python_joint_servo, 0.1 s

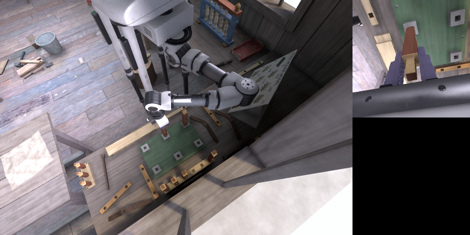R joints -11 91 82 141 -96 -94 -30, 399 -264 209, 0 0 -100, 99 -16 0, 23. Torso joints 670. Base. Camera 721 -387 956, -36 24 -90, 66 75 -6
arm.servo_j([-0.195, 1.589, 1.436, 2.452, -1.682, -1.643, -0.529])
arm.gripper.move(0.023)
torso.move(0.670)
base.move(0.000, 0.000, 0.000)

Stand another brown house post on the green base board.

arm.servo_j([-0.195, 1.582, 1.451, 2.454, -1.667, -1.639, -0.529])
arm.gripper.move(0.000)
